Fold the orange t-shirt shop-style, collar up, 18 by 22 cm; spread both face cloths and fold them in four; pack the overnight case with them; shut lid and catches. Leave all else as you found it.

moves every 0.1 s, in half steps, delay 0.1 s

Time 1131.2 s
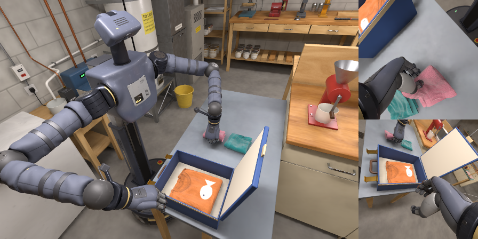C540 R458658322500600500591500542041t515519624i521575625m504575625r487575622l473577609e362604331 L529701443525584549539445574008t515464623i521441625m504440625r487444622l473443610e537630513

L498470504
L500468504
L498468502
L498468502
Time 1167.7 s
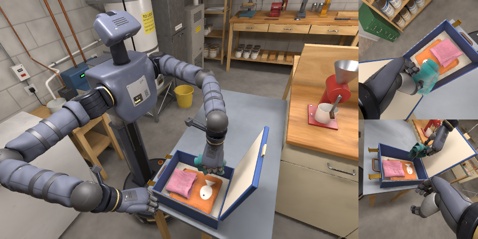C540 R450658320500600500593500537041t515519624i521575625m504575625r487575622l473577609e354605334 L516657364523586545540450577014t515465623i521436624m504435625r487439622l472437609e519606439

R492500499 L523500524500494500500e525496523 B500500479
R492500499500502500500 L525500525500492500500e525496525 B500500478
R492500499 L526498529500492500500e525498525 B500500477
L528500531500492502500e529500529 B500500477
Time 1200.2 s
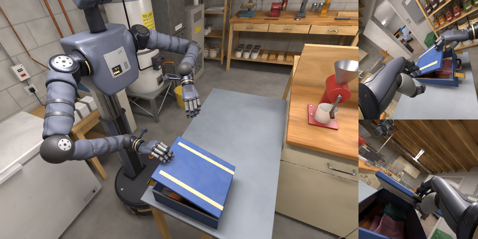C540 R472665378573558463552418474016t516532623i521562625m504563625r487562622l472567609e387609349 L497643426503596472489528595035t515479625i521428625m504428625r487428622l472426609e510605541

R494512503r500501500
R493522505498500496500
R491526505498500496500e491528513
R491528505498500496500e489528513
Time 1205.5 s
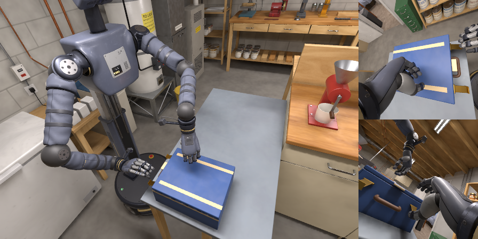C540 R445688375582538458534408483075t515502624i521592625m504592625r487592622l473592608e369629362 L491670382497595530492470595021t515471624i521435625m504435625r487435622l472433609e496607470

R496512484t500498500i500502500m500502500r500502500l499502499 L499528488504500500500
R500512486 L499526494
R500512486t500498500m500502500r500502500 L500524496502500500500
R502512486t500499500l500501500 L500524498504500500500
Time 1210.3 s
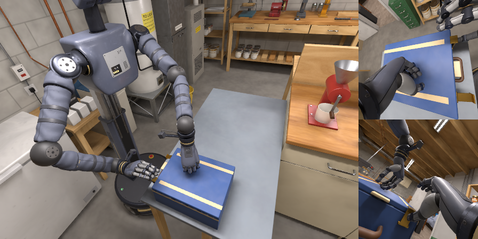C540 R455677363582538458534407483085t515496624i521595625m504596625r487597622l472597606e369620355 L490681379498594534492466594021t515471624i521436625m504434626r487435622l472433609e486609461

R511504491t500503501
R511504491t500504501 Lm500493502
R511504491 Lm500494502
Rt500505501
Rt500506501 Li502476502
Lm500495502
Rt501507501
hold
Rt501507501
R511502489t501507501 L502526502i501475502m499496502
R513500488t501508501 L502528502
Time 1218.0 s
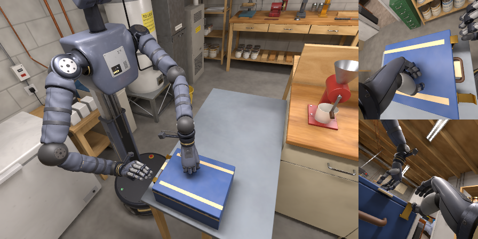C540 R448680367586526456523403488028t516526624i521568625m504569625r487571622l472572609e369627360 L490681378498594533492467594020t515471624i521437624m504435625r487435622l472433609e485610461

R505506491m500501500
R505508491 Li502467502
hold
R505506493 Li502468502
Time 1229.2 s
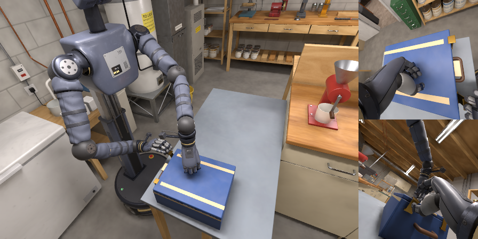C540 R468684404585531456527405486046t515519624i521579625m504582625r487584622l473582611e385643377 L491681377498595533492467594020t515471624i521436625m504435625r487435622l472433609e486609461

R507494493t500505500i500496500m500497500l499504498 Li503473503
R509496493500500498500m500496500r500496500l500500499
R509498493t500505500m500498500r500494500l500493499
R511500493500500498500t501517497i499491499m500494499
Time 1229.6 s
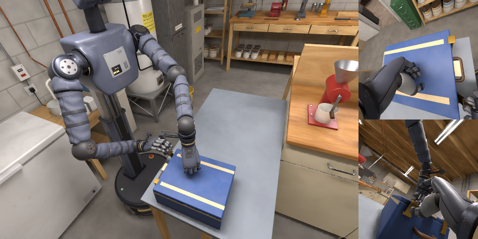C540 R469682403585528456525404487047t515516624i521577625m504578625r487579622l472584609e385642377 L491681377498595532492467594020t515471624i521436625m504435625r487435622l472433609e486609461

R511502491498500496500t500504500i500495500m500495500r500494500l500496500 Li503473502
R509504491t500498500i500495500m500495500l500496500 Lm500496501
R509502493500500498500t500499500i501500500m500501500r500495500l500494500
R509500493t501511498i500494499m500498499r500499500l500497500
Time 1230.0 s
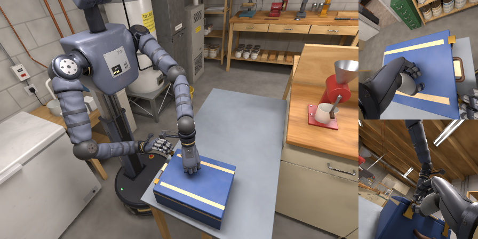C540 R470682403586526456523403489034t515522624i521571625m504572625r487572622l473576609e386643377 L491681377498595533492467594020t515471624i521436625m504435626r487435622l472433609e486609461

R509500491t502523495i499490498m500496499 Li503472502
R509500491t500501500i499500500m500499500
R513498488t500508499i500497500m500498500r500495500l500495500
R517496488t499495501i501506501m500500501r501500500l499500500
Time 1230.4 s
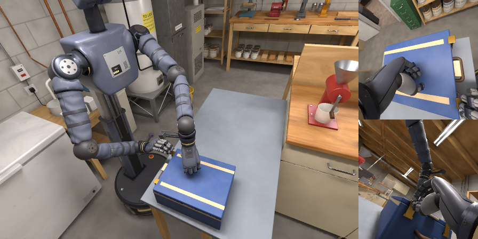C540 R471682402586526456524404488024t516528623i520564624m504570624r487570622l473572609e387643377 L490681377498595533492467594021t515471624i521436625m504435625r487435622l472433609e486609461

R519500486t500496502r500501500l500501500 Li503474502
R520500484t500495502
R520502484t500497501
R522504481 Li503475503m500498501
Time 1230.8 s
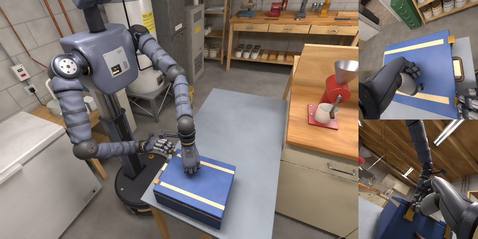C540 R472681402586527456524404488032t514523625i521570625m504570625r487570622l472572609e387642377 L490681378498595532491468594022t515471624i521435625m504434625r487435622l472433609e486609461

R524504481 Li503476503
R526504479t501499500
R528506479 Li503477502m500499501
hold
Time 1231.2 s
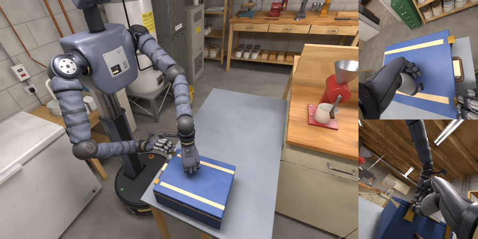C540 R472681402586527457524404488033t514522624i521570625m504570625r487570622l473572609e387642377 L490680378498595532491468594022t515471624i521435625m504433626r487435622l472433609e486609461

R528506479t502501501 Li504477502m500500501
Lm500500501
Li504477503m500500501
Rt503502501 Li504478503m500499500
Lm500500499
Li505478502
R522506481
R516508484t504502501
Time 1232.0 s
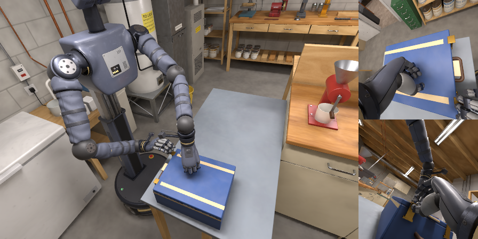C540 R472681402586528457525404487032t514522624i521570625m504570625r487570622l473572609e387642376 L490680378498595532491468594021t515471624i521435625m504435625r487435622l472433609e486609461

R513508486t503503501e513500505
R509506491t503502501 L495536511
R504504496 L495532511
R496506498t502500500i500501500m500501500r500501500l500501500 L497528510
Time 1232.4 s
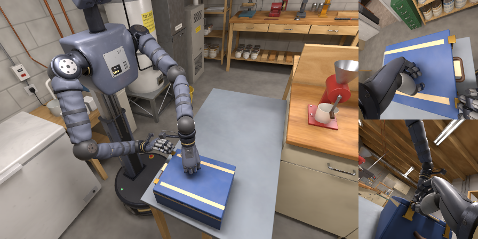C540 R471681402586527456524404488030t516525625i521570625m504570625r487570622l473572609e387642376 L491681377498595533491467594021t515471624i521436625m504435625r487435622l472433609e486609461

R488506503 L497524510
R479504508t499498499i500501500m500502500l500501500 L497518508504500502500i503477503
R475500511t498498499m500501500 L497514506
R473500511t498497499i500501500m500501500r500501500l500501500 L496510504i502478502
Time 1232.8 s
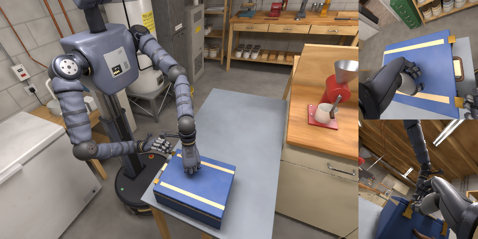C540 R468682404586526456523403488032t517524625i521571625m504571625r487571622l473573609e386643377 L491680378497594533492467594022t515471624i522434626m504435625r487435622l472433609e486609461

R475502509m500501500 L496506502502502500500
R474498505t499496500i500504500m500504500r500504500l500504500 L496498502t500503500i501478501m500497500r500497500l500497500
R478492499502500502500 L498486504500500500500
R479488496503500506500t500496500i500504500m500504500r500504500l500504500 L501478510498500500500t500504500i500484499m500496500r500496500l500496500
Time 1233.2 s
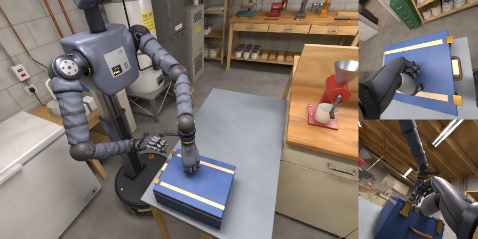C540 R462681406586526456523403488038t515520624i521573625m504574625r487574622l472576609e382643377 L490679379497594533492467594030t515472624i523421628m504433625r487434622l472431609e488609463

R481486494503500508500t500495500i500504500m500504500r500504500l500504500 L502470514494500501500t500504500i499498498m500496500r500496500l500496500
R481484492503500508500t500496500 L502462518494500499500t500505500i498486497m500495500r500490500l500490500
R481482492505500507500t500494500i500506500m500505500r500506500l500505500 L502460520494500499500t501499499i499492499m500497500
R479480492505500507500t500497500i500504500m500503500r500504500 L500464520494500501500t500507500i499512499m500494500e532488531
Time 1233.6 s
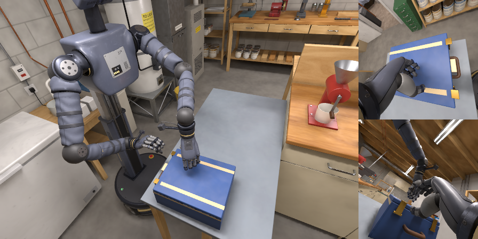C540 R458678404584532456529405485047t515516624i521578625m504578625r487578622l472580609e378640373 L490672381498596529492470595045t515477624i522405626m504428625r487426622l472423609e494608468

R481482490503500508500t500494500i500506500m500506500r500506500l501504500 L503470524494500501500i500520500e532490537
R481482488503500506500t500497500i499503500m500503500r500503500l500503500 L503472528492498499500t500510500i500513499m500493500r500496500l500497500e533492541
R483482488503500506500t500493500i499506500m500507500r500506500l500507499 L506474532490498499500t500506500i500502500
R483482490505500507500t500497500i500503500m500503500r500503500l500503500 L506476534490498499500t500505500i500498500m500496500l500497500
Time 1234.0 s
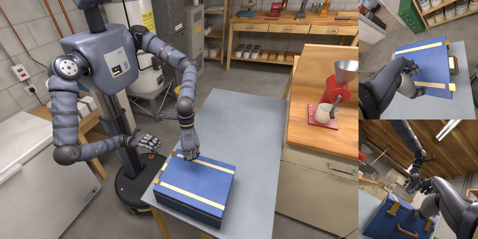C540 R454674402582538458534407483058t515510624i521584625m504583625r487584622l473586609e374636368 L491665386498597524491476597048t515484624i521421625m504422625r487420622l472419609e501606476

R485482490505500507500t500494500i500506500m500506500r500506500l500504500 L504478536492498501500t500505500i500496500m500495500r500496500l500496500
R484480486503500508500t500497500i500503500m500503500r500503500l501500500 L504478534492500501500
R486480483503500506500t500494500i500506500m500506500r500506499l500505498 L506478534492500499500t500506500i500494500m500494500r500494500l500495500
R488482483505500506500t500497500i500503500m500503500r500503499l500504499 L506476534492498499500t500503500i500497500m500497500r500497500
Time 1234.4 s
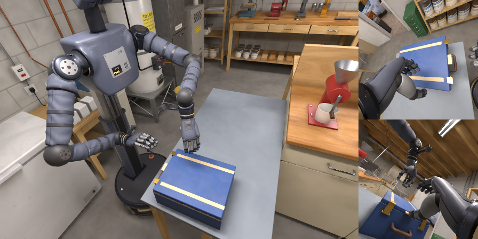C540 R450670399580544459539410480070t515505624i521589625m504589626r487590622l473588609e369631364 L492660393498599517490483598058t515490624i521417625m504416625r487416622l472414609e507605487

R490482483505500507500t500494500i500505500m500505500r500505500l499507498 L504476536492498499500t500506500i500494500m500494500r500494500l501497499
R490480483503500508500l499506498 L504478536492498499500t501503500i500497500m500497500r500497500l501498499
R488480483503500506500t500495500i500505500m500505500r501505500l499505498 L506478534492498499500t501507500i500493500m500494500r500493500l500494498
R488480483503500506500t500497500 L506478534492500501500t500503500i500497500m500497500r500497500l500498500
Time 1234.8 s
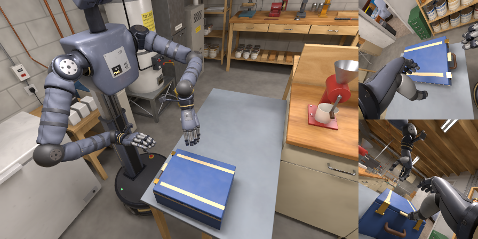C540 R448666396577549460544413478081t515499624i521594625m504594626r487595622l473595607e365626359 L493655401500599510489490599069t515495624i521411625m504411625r487411622l473410608e510605497

R488480483503500508500t500496500i500504500m500504500r500504500l500504498 L504478534490500499500t500508500i500493500m500493500r501493499l500495498
R490480483505500507500t500496500i500504500m500504500r500504500l500503498 L504478534490498499500t500503500i500497500m500497500r501497499l500498499
R490480483505500507500t500496500i500504500m500504500r500504500l500503498 L504476534492498499500t500507500i500493500m500493500r500493500l500493497
R488480483503500506500t500497500i500503500m500504500r500504500l500504498 L506476536492500499500t500503500i500497500m500497500r500497500l500496498
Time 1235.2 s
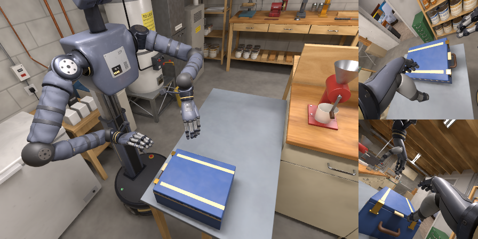C540 R446662392575554462548416475092t515493624i521600625m504599626r488600622l473598606e361620356 L494650408500600503488497599082t515501624i521405625m504405625r488404621l472405607e513605507

R488482483503500506500t501497500i500503500m500504500r500504500l499505497 L506476534492500499500t500507500i499496500m500493500r500493500l500494497e509488547
R488482483503500508500t501497499i500503499m501504500r500504500l499506497 L506478534492498501500t500504500i500497500m500496500r500497500l500497499
R488480483503500508500t500496499i500503499m501504500r500503500 L504476534492498501500t500507499i500493499m500493500r500493500l499495497
R490480485505500506500r500502500 L504480532492498499500l500497498
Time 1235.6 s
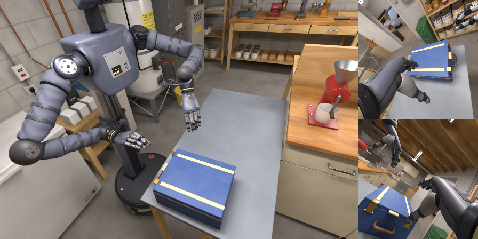C540 R443658388571559463553419473096t515489624i521603625m504604626r488605622l472602604e356614353 L495645415500600496487504599095t515509624i521398625m504398625r488398622l472398604e514603517

R493488491502500504500 L502486520494500499500
hold
hold
hold
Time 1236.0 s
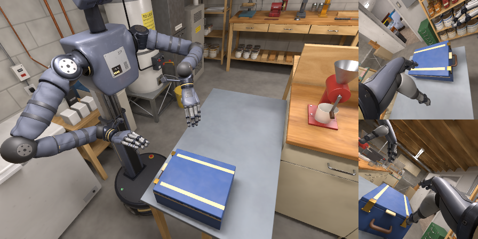C540 R442656387570562464555421472096t515487623i521605624m504606626r488607622l472604602e353609352 L496642418501600493487507599096t515512623i521396625m504394625r488393622l473399604e514602523

hold
hold
R498498504 L500500502
R498496504
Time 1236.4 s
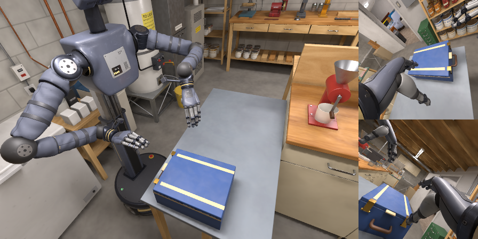C540 R442656387570561464555421472096t515487623i521605624m504606626r488607622l472604602e353609352 L496643418501600493487507599096t515513623i521396625m504394625r488393622l473399604e514602523

hold
hold
hold
hold
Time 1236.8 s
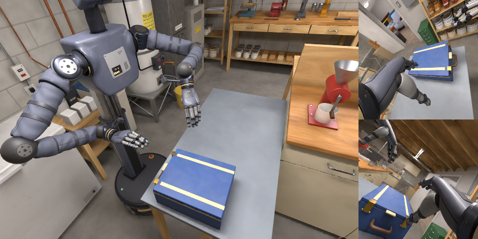C540 R442655387570561464555421472096t515487623i521605624m504606626r488607622l472604602e353609352 L496643418501600493487507599096t515513623i521396625m504394625r488393622l473399604e514602523

hold
hold
hold
hold
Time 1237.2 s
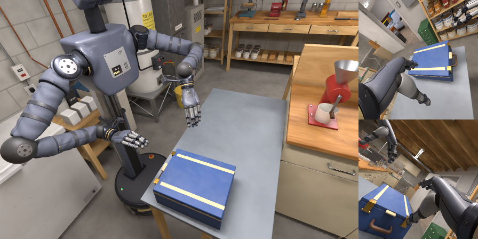C540 R442655387570561464555421472096t515487623i521605624m504606626r488607622l472604602e353609352 L496643418501600493487507599096t515513623i521396625m504394625r488393622l473399604e514602523

hold
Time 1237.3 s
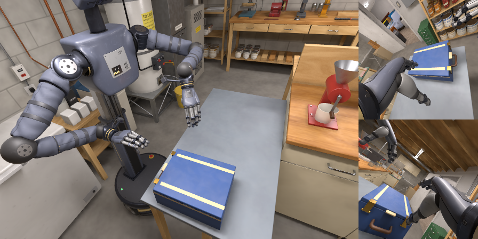C540 R442655387570561464555421472096t515487623i521605624m504606626r488607622l472604602e353609352 L496643418501600493487507599096t515513623i521396625m504394625r488393622l473399604e514602523

hold
hold
hold
hold
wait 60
done
